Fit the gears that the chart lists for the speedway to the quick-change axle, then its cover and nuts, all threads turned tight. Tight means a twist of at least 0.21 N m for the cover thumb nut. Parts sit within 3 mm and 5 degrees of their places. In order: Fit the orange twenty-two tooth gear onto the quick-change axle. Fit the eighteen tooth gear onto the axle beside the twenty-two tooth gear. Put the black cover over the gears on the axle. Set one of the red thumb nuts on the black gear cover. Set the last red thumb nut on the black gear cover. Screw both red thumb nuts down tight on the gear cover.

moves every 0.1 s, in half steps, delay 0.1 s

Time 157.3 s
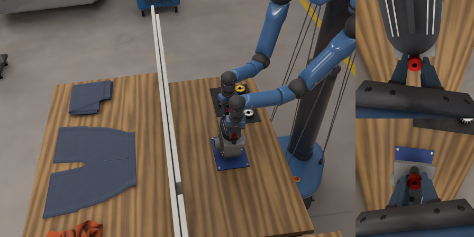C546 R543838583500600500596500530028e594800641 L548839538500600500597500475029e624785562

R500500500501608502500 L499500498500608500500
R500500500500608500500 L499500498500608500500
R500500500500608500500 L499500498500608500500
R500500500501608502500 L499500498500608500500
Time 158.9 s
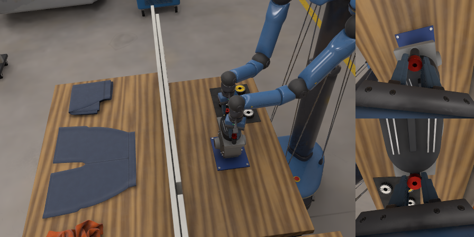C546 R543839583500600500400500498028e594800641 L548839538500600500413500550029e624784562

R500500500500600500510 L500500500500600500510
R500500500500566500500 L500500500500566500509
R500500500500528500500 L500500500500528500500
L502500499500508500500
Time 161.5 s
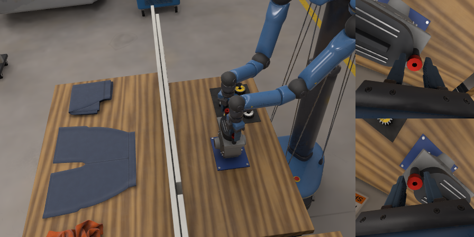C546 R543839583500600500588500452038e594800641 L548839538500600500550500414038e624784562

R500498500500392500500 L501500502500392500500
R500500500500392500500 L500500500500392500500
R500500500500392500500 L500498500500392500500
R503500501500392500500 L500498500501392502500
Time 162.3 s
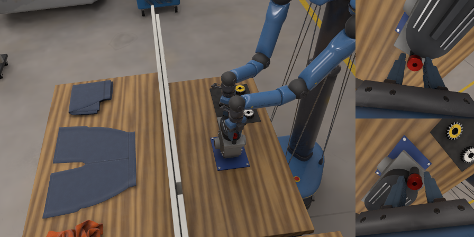C546 R543839583500600500540500592038e594800641 L548839538500600500582500558038e624784562

R500500500502392499500 L501500502500394500500
R500500500500394500500 L500500500500394500500
R500498500499400498462 L500500500500400500462
R501498502500434500500 L500498500500434500500
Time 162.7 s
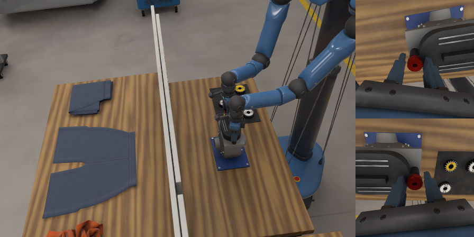C546 R543839583500600501460499592038e594800641 L548839538500600500514500599038e624784562

R500500500500472500500 L501498502500472500500
L501498502500492500500
R500500500500498500500 L500500500500498500500
hold
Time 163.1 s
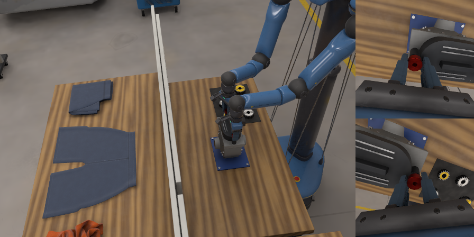C546 R543839583500600501442500581028e594800641 L548839538500600500492500600029e624784562

hold
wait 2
R500500500500546500500 L500500500500546500500
R500500500500592500500 L500500500500592500500
R500500500500606500500 L500500500500606500500
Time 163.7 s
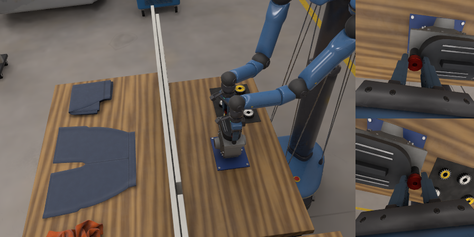C546 R543839583500600501454499589028e594800641 L548839538500600500507500600029e624784562

R500500500498608501500 L500500500500608500500
R500500500501608502500 L500500500500608500500
R500500500501608502500 L500500500500608500500
R500500500500608500500 L500500500500608500500
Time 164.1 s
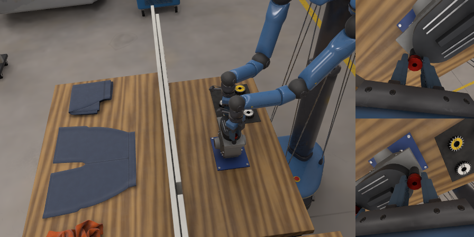C546 R543839583500600500533499594028e594800641 L548839538500600500578500563029e624784562

R500500500500608500500 L500500500500608500500
R500500500501608502500 L500500500500608500500
R500500500500608500500 L500500500500608500500
R500500500500608500500 L500500500500608500500
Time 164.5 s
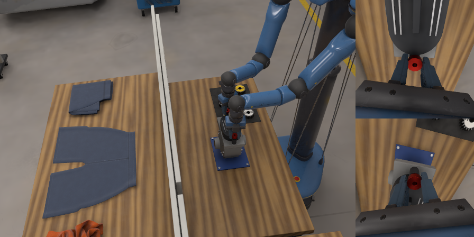C546 R543839583500600500592500539028e594800641 L548839538500600500599500485029e624784562

R500500500501608502500 L500500500500606500500
R500500500501608502500 L500500500500608500500
R500500500500606500500 L500500500500608500500
R500500500500608500500 L500500500500608500500
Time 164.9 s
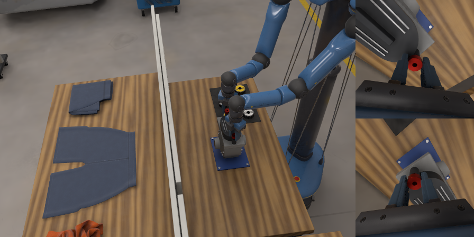C546 R543839583500600500591500459028e594800641 L548839538500600500556500417029e624784562

R500500500501608502500 L500500500500608500500
R500500500501608502500 L502500499500608500500
R500500500500608500500 L502500499500608500500
R500500500500608500500 L502500499500608500500
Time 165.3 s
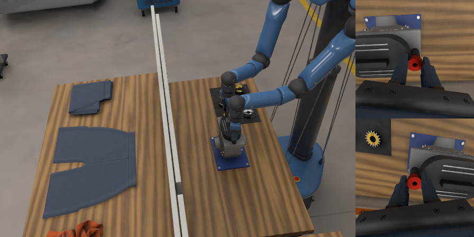C546 R543839583500600500531500405028e594800641 L548839538500600500477500403029e624784562

R500500500501608502500 L500500500500608500500
R500500500501608502500 L500500500500608500500
R500500500500608500500 L500500500500608500500
R500500500500608500500 L502500499500608500500
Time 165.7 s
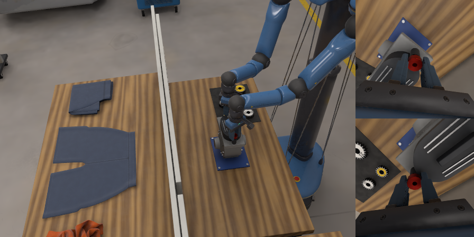C546 R543839583500600500451500413028e594800641 L548839538500600500413500451029e624784562

R500500500500608500500 L502500499500608500500
R500500500500608500500 L500500500500606500500
R500500500500608500500 L500500500500608500500
R500500500500608500500 L500500500500608500500
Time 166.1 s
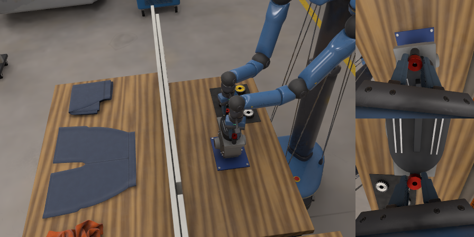C546 R543839583500600500403500477028e594800641 L548839538500600500405500531029e624784562

R500500500500600500510 L500500500500600500510
R500500500500564500500 L500500500500566500509
R500500500500528500500 L500500500500528500500
L500500500500508500500
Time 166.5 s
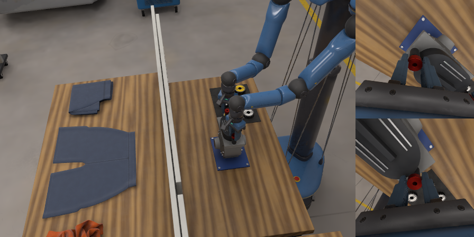C546 R543839583500600500410500544037e594800641 L548839538500600500446500584029e624784562

hold
hold
L500500500
hold
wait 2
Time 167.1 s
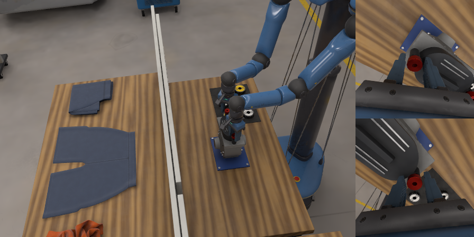C546 R543839583500600500412500547038e594800641 L548839538500600500449500586038e624784562

hold
R500500500500454500500 L500498500500454500500
R500500500500408500500 L500498500500408500500
R500498500500394500500 L500500500500394500500
R501498502500394500500 L502500499500392500500
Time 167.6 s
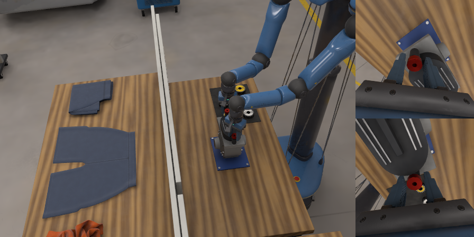C546 R543839583500600500400500504038e594800641 L548839538500600500417500556038e624784562

R501500502500394500500 L502500499500392500500
R500500500500392500500 L501500502500392500500
R502500499500392500500 L501500502500392500500
R502500499500392500500 L500498500500394500500
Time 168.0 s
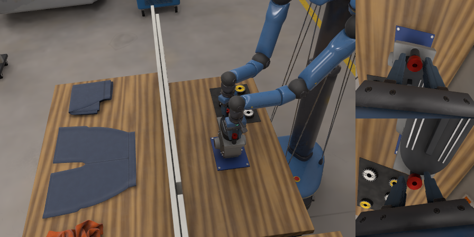C546 R543839583500600500429500429038e594800641 L548839538500600500403500476038e624784562

R500500500502392499500 L500498500500392500500
R500498500502392499500 L500500500500392500500
R500498500500392500500 L500500500500394500500
R500500500500392500500 L500500500500392500500
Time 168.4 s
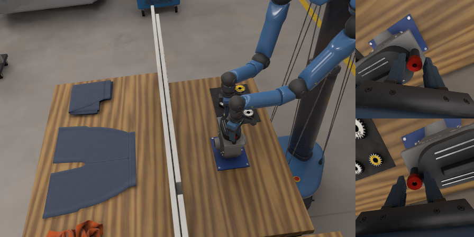C546 R543839583500600500515500401038e594800641 L548839538500600500461500408038e624784562

R501500502500394500500 L500498500500392500500
R501498502499392498500 L500498500500392500500
R500498500499392498500 L501500502500392500500
R500500500500392500500 L501500502500394500500
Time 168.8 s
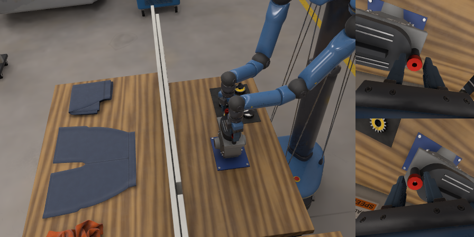C546 R543839583500600500576500435038e594800641 L548839538500600500532500405038e624784562

R500500500500392500500 L500500500500392500500
R502500499500392500500 L502498499501392502500
R500500500500394500500 L502498499501392502500
R501500502500392500500 L500500500500392500500
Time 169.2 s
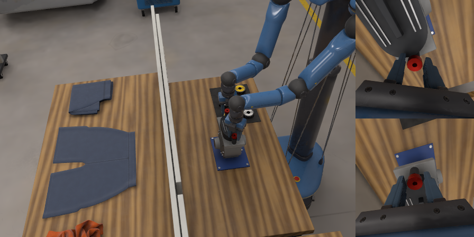C546 R543839583500600500599500513038e594800641 L548839538500600500591500459038e624785562

R500498500500392500500 L500500500500392500500
R500498500500392500500 L501500502500392500500
R500500500500392500500 L500500500500392500500
R500500500500392500500 L500498500500394500500
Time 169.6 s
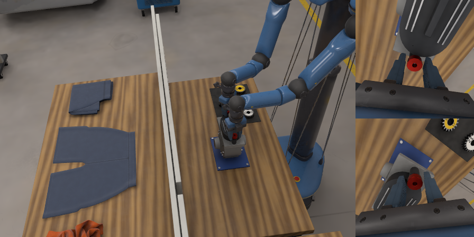C546 R543839583500600500558500582038e594800641 L548839538500600500592500540038e624785562

R502500499500392500500 L500498500500392500500
R502498499500394500500 L500500500500392500500
R501498502500392500500 L500500500500392500500
R501498502500398500462 L501498502501400502462
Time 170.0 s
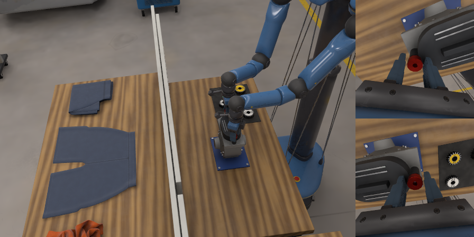C546 R543839583500600501479499598038e594800641 L548839538500600500533500594038e624784562

R500500500500434500500 L501498502500434500500
R500500500500472500500 L502500499500472500500
hold
hold
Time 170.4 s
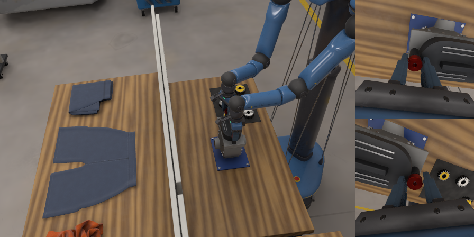C546 R543839583500600501441499581029e594800641 L548839538500600500493500600029e624784562

L500500500500500500500
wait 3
R500500500500546500500 L500500500500546500500
R500500500500592500500 L500500500500592500500
R500500500500606500500 L500500500500606500500
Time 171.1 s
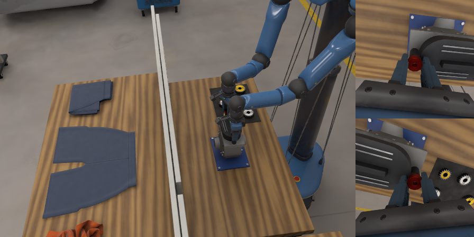C546 R543839583500600501463499593028e594800641 L548839538500600500517500599029e624784562

R500500500500608500500 L500500500500608500500
R500500500500608500500 L500500500500608500500
R500500500500608500500 L500500500500608500500
R500500500501608502500 L500500500500608500500
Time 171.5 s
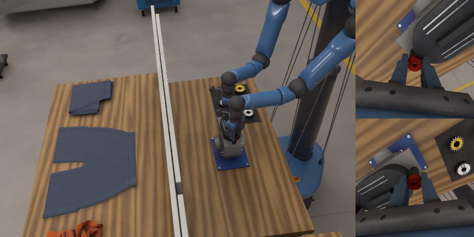C546 R543839583500600500533499594028e594800641 L548839538500600500577500563029e624784562

R500500500501608502500 L500500500500608500500
R500500500500608500500 L500500500500608500500
R500500500500608500500 L500500500500608500500
R500500500501608502500 L500500500500608500500
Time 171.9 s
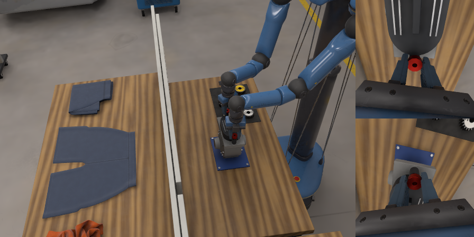C546 R543839583501600500596499529028e594800641 L548839538500600500597500475029e624784562

R500500500501608502500 L500500500500608500500
R500500500501608502500 L500500500500608500500
R500500500501608502500 L500500500500608500500
R500500500501608502500 L500500500500608500500
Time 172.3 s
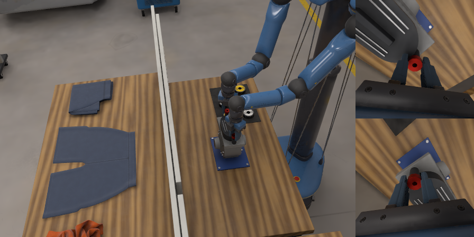C546 R543839583500600500591500459028e594800641 L548839538500600500556500417029e624784562

R500500500501608502500 L500500500500608500500
R500500500501608502500 L500500500500608500500
R500500500501608502500 L500500500500608500500
R500500500501608502500 L500500500500608500500
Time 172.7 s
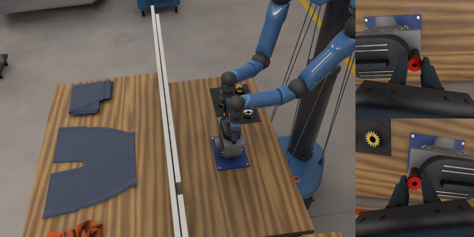C546 R543839583500600500521500402028e594800641 L548839538500600500467500406029e624784562

R500500500501608502500 L500500500500608500500
R500500500500608500500 L500500500500608500500
R500500500500608500500 L500500500500608500500
R500500500500608500500 L500500500500608500500
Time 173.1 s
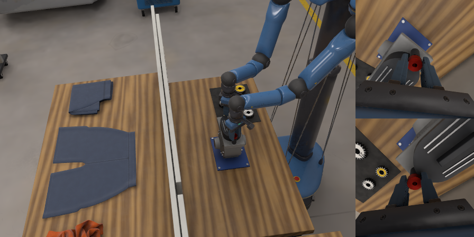C546 R543839583500600500451500413028e594800641 L548839538500600500413500451029e624784562

R500500500500608500500 L500500500500606500500
R500500500500606500500 L500500500500606500500
R500500500500608500500 L500500500500608500500
R500500500500608500500 L500500500500608500500
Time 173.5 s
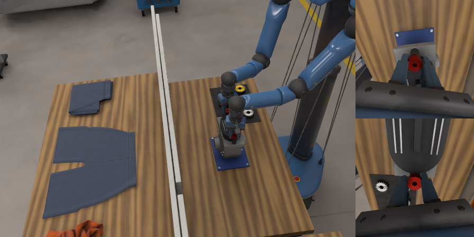C546 R543839583500600500403500477028e594800641 L548839538500600500405500531029e624784562

R500500500500602500510 L500500500500602500510
R500500500500566500500 L500500500500566500509
R500500500500528500500 L500500500500528500500
L500500500500508500500
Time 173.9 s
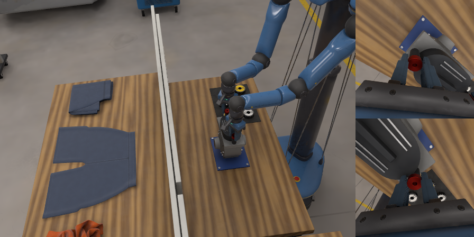C546 R543839583500600500410500544028e594800641 L548839538500600500446500584029e624784562

hold
hold
hold
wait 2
R501500502500454500500 L500500500500454500500
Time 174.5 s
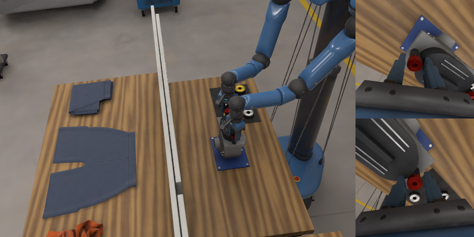C546 R543839583500600500412500547038e594800641 L548840538500600500449500586038e624784562

R501500502500408500500 L500500500500408500500
R500500500500394500500 L500500500500394500500
R500500500500392500500 L502498499500392500500
R500498500500392500500 L502498499500392500500
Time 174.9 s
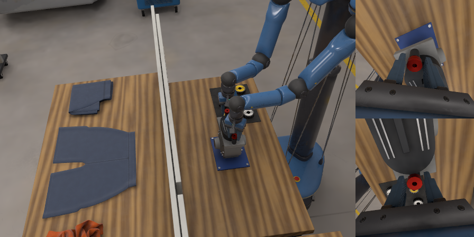C546 R543840583500600500401500484038e594800641 L548840538500600500407500537038e624784562

R500498500500394500500 L500500500500392500500
R500498500500392500500 L501500502500392500500
R500500500500392500500 L501500502500394500500
R502500499500392500500 L500500500500394500500
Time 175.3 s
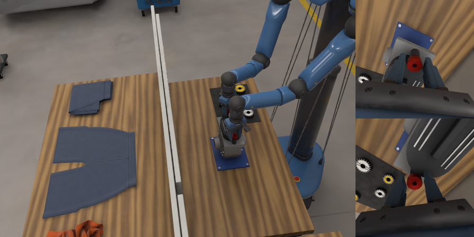C546 R543839583500600500445500416038e594800641 L548840538500600500410500457038e624785562

R503500501500392500500 L500500500500392500500
R501500502500392500500 L500498500500392500500
R500500500502394499500 L500498500500392500500
R500500500502394499500 L500498500500392500500
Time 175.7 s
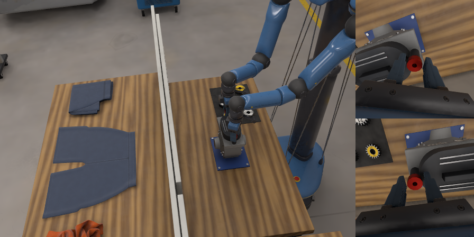C546 R543840583500600500534500406038e594800641 L548840538500600500481500402038e624784562

R500498500500392500500 L500500500500392500500
R500498500500392500500 L500500500500392500500
R500500500500392500500 L501500502501394502500
R500500500500392500500 L501500502501392502500
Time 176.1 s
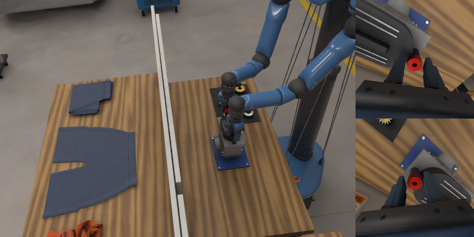C546 R543840583500600500588500452038e594800641 L548840538500600500550500414038e624784562

R501498502500392500500 L502500499500392500500
R501498502500392500500 L502498499500392500500
R500500500500392500500 L500498500500392500500
R500500500500392500500 L500500500500392500500
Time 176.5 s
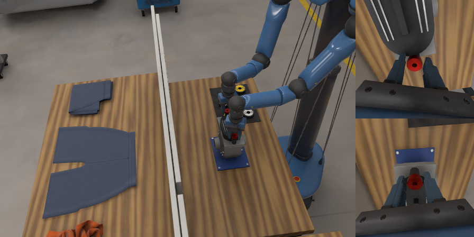C546 R543839583500600500591500542038e594800641 L548840538500600500599500489038e624784562

R502500499502392499500 L500500500500392500500
R502500499502394499500 L500500500501392502500
R500498500500394500500 L500498500501394502500
R500498500499392498500 L501498502500394500500
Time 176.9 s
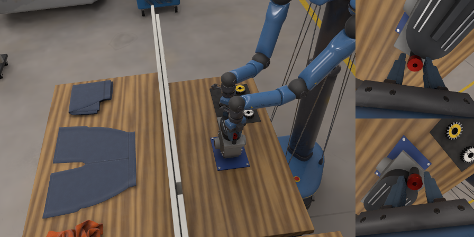C546 R543840583500600501540499592038e594800641 L548840538500600500582500558038e624784562

R501500502499392498500 L501498502500392500500
R500500500500392500500 L500500500500392500500
R500500500500400500462 L500500500500400500462
R500498500500434500500 L500500500500434500500
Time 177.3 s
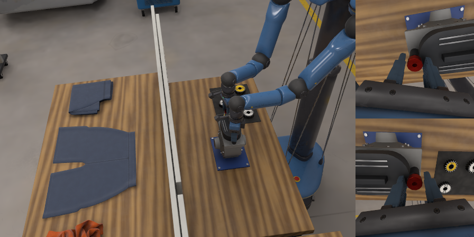C546 R543840583500600501460499592038e594800641 L548840538500600500514500599038e624784562

R500498500500472500500 L500500500500472500500
L500498500500492500500
hold
hold
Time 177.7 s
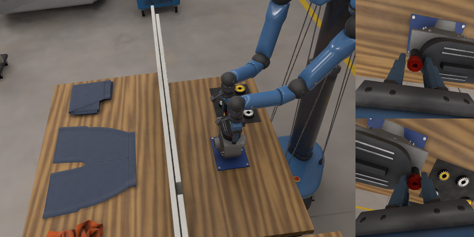C546 R543839583500600501442499581028e594800641 L548840538500600500492500600038e624784562

hold
L502500499
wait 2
R501500502498546501500 L502500499500546500500
R501500502498592501500 L502500499500592500500
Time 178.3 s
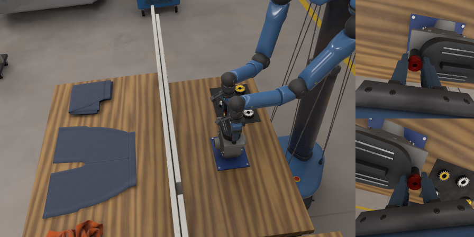C546 R543839583500600501442499581028e594800641 L548839538500600500492500600029e624784562

R501500502500606500500 L502500499500608500500
R501500502500608500500 L502500499500608500500
R500500500500608500500 L502500499500608500500
R500500500500608500500 L502500499500610500500
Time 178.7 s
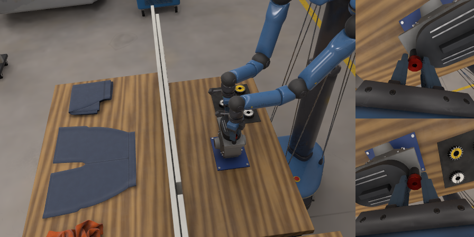C546 R543839583500600500514500599028e594800641 L548840538500600500562500578029e624784562

R500500500500608500500 L502500499500610500500
R500500500500606500500 L502500499500608500500
R500500500500608500500 L502500499500608500500
R500500500501608502500 L500500500500610500500
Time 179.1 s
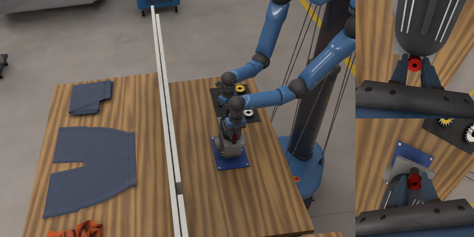C546 R543840583500600500587500549028e594800641 L548840538500600500600500496029e624784562

R500500500501608502500 L499500498500608500500
R500500500500608500500 L499500498500608500500
R500500500500608500500 L499500498500608500500
R500500500501608502500 L499500498500608500500
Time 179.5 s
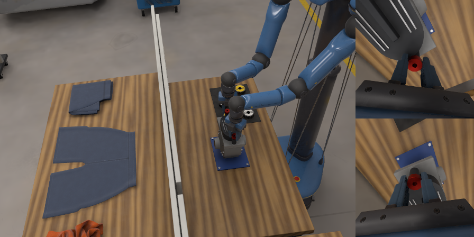C546 R543840583500600500598500478028e594800641 L548840538500600500572500431029e624784562

R500500500501608502500 L499500498500608500500
R500500500501606502500 L500500500500606500500
R500500500501608502500 L500500500500608500500
R500500500501608502500 L500500500500608500500
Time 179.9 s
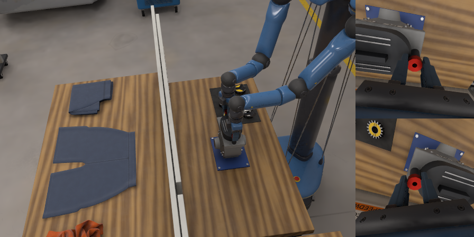C546 R543840583500600500550500414028e594800641 L548840538500600500498500400029e624784562

R500500500501608502500 L500500500500608500500
R500500500501608502500 L500500500500608500500
R500500500501608502500 L500500500500608500500
R500500500500608500500 L500500500500608500500
